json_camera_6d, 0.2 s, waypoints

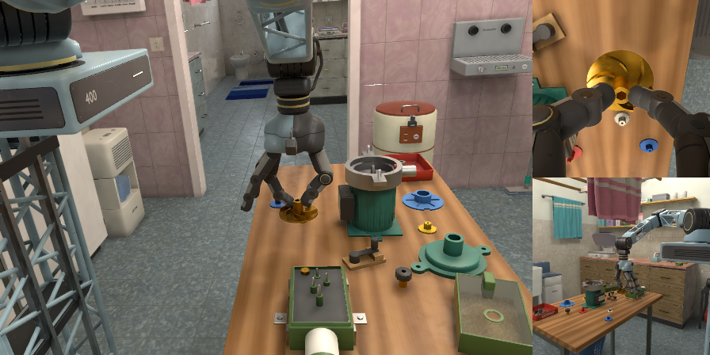R 62 38 822, 7 92 40, -98 -1 19, 11, tips 0 -18 174, 30 98 175, 0 16 177, -30 94 176. Base. Camera 488, -7 -92 -39
{"arm": {"position": [0.062, 0.038, 0.822], "rotation": [-0.175, 0.403, -0.898, -0.982, -0.008, 0.187], "gripper": 0.011, "thumb": [0.000, -0.018, 0.174], "index": [0.030, 0.098, 0.175], "middle": [0.000, 0.016, 0.177], "ring": [-0.030, 0.094, 0.176]}, "base": [0.000, 0.000, 0.000]}

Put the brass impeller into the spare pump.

{"arm": {"position": [0.077, -0.013, 0.810], "rotation": [-0.477, 0.377, -0.794, -0.877, -0.145, 0.459], "gripper": 0.000, "thumb": [0.000, 0.018, 0.152], "index": [0.030, 0.098, 0.176], "middle": [0.000, -0.039, 0.136], "ring": [-0.030, 0.094, 0.176]}, "base": [0.000, 0.000, 0.000]}
